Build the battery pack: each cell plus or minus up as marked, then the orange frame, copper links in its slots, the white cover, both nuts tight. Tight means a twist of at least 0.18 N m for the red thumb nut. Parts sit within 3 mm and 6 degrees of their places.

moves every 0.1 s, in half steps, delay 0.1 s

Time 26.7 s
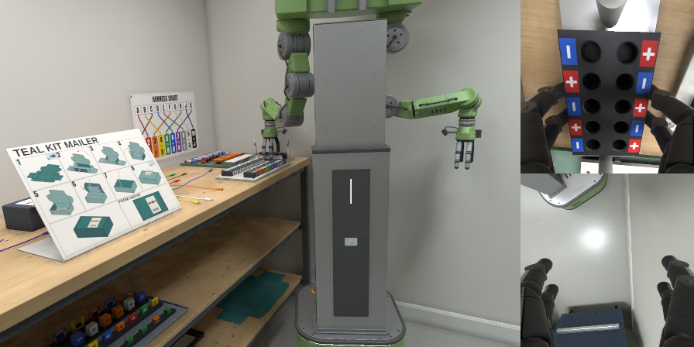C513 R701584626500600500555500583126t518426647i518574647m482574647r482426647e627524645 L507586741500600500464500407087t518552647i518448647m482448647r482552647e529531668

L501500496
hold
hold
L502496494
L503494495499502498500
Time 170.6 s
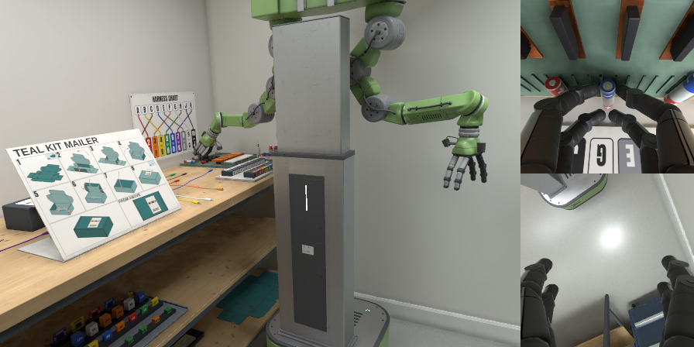C513 R664584553500600500586500550126t518426647i518574647m482574647r482426647e606524602 L408585756443577530453500412017t518517646i518483646m482492646r482509646e497527682

Lm500502500r500498500
Lt500488496i500517494m500515492r500484492
Lt500477489i500532483m500530479r500470480
Lt500470482i500541473m500539468r500461468
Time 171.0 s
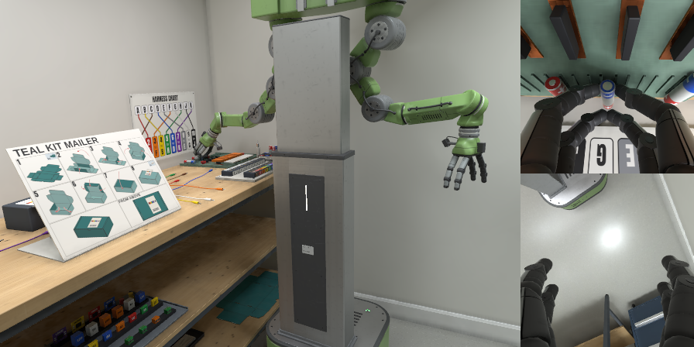C513 R664584553500600500586500550126t518426647i518574647m482574647r482426647e606524602 L408585756443577530453500412012t518514646i518486645m482495645r482505646e497527682

Lm500538470r500462470
Lt500471483i500540474m500538471r500462471
L502494499
L502488499
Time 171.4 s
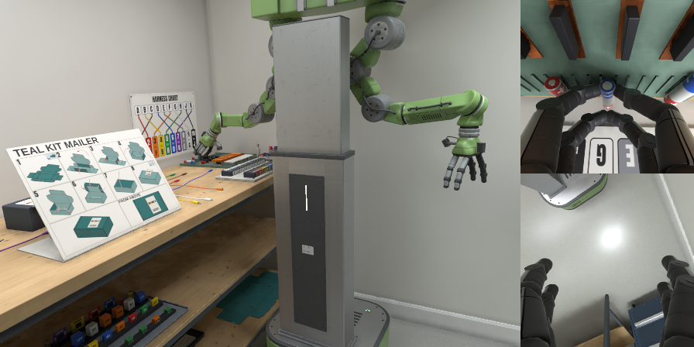C513 R664584553500600500586500550126t518426647i518574647m482574647r482426647e606524602 L408585756443577530453500412011t518513645i518486645m482496645r482505645e497527682

L501478498
L501472498
L501476498
L501484498
